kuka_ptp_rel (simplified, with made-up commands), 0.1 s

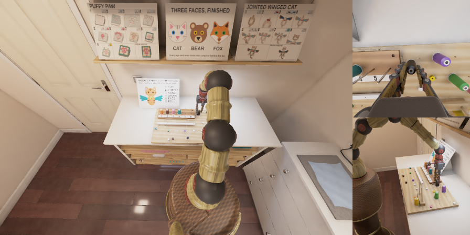R joints 37 38 26 72 0 45 -6, 569 -411 951, -1 0 -100, -52 -85 0, 28. Torso joints 326. Base. Camera 44 148 1811, 52 -30 -80, -50 -87 0

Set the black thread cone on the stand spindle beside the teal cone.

PTP_REL {A1 0.03, A2 -0.24, A3 -0.13, A4 0.03, A5 0.00, A6 0.33, A7 -0.03}
GRIP(1.0)
